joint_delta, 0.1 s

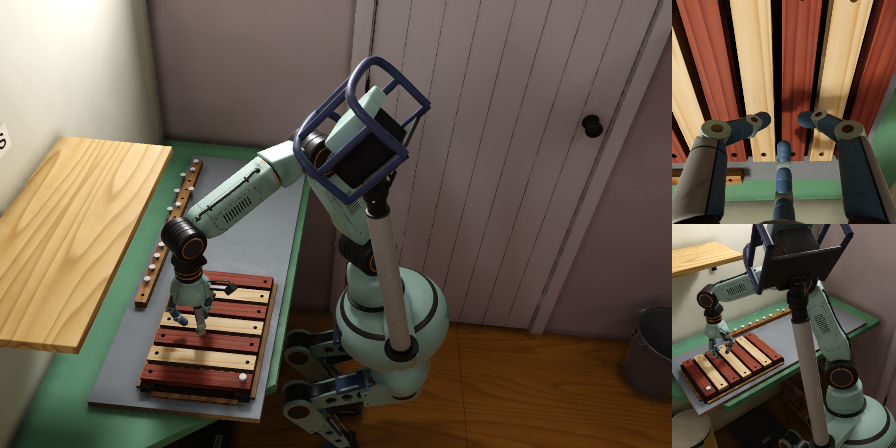R joints -36 8 92 -6 69 -17, 398 264 95, -3 3 -100, 58 81 1, 36, tips 0 -26 146, 23 13 146, -23 13 146. Torso joints 56. Base. Camera 182 1256 1262, -7 -76 -65, -100 3 6

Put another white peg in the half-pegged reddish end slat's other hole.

R560509480503504440501t500499500i501500500m500500500 B500500500
